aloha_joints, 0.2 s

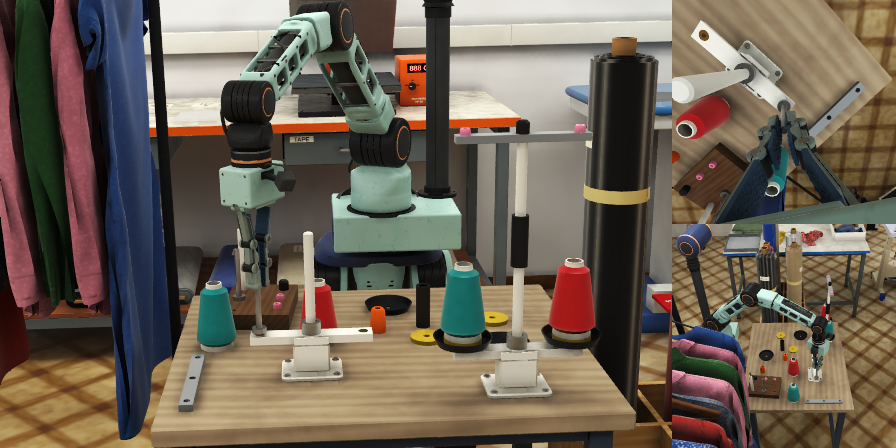R joints 28 40 7 71 -4 69 -79, 579 -236 171, 1 1 -100, 84 -54 1, 9. Torso joints 230. Base. Camera 2078 -131 656, -97 2 -26, 2 100 -2
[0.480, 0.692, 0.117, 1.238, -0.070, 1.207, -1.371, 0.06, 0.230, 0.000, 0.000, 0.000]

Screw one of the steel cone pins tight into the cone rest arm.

[0.417, 0.690, 0.015, 1.238, -0.001, 1.207, -0.929, 0.00, 0.230, 0.000, 0.000, 0.000]
